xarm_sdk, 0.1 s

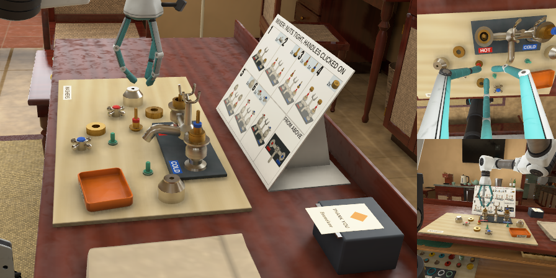R 576 -192 157, 0 -1 -100, -63 -78 1, 29, tips 0 -21 199, 18 10 200, -18 11 199. Base. Camera 298 -1375 626, 31 83 -45, 94 -33 6
arm.set_servo_cartesian([575.6, -192.5, 157.1, 179.7, -0.4, -38.8])
arm.set_gripper_position(140)
arm.move_thumb(0.0, -20.9, 199.3)
arm.move_index(17.7, 10.1, 199.7)
arm.move_middle(-18.1, 10.6, 199.2)
base.move(0.0, 0.0, 0.0)

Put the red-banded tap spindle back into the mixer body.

arm.set_servo_cartesian([565.9, -163.7, 114.4, 179.9, 0.1, -27.3])
arm.set_gripper_position(142)
arm.move_thumb(0.0, -21.2, 199.1)
arm.move_index(18.0, 10.2, 199.8)
arm.move_middle(-18.5, 10.3, 199.8)
base.move(-0.2, -0.1, 0.0)
